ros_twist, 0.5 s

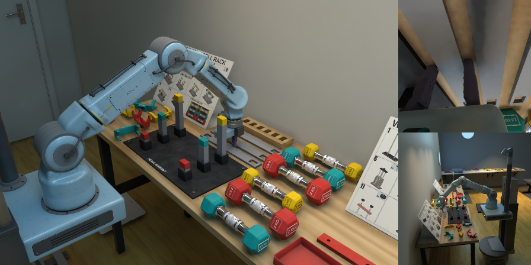R 675 -40 14, 0 0 -100, 100 0 0, 42. Base. Camera -183 -962 745, 53 70 -47, 79 -61 -2

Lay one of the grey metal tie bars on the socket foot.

twist: {linear: {x: 0.001, y: 0.001, z: -0.001}, angular: {x: 0.00, y: 0.00, z: 0.00}}
gripper: {position: 0.003}
cmd_vel: {linear: {x: 0.000, y: 0.000}, angular: {z: 0.000}}
